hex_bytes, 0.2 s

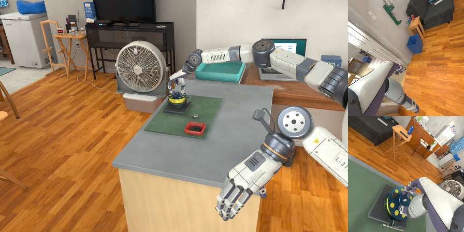R -7 625 1422, 0 100 0, -90 0 43, 29, tips 15 24 124, 24 67 126, 6 68 125, -10 43 56, -22 42 51. L 143 511 516, 0 100 0, 93 0 36, 96, tips 15 12 123, 21 -106 124, 4 -106 125, -13 -107 122, -28 -104 102. Base. Camera 729, -2 47 88, 100 4 0

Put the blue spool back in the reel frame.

8098017DF800800800B817F175882680E853813801853818800800800800800800800800800800800800000800800800800800800800800800800800800800800800800800800
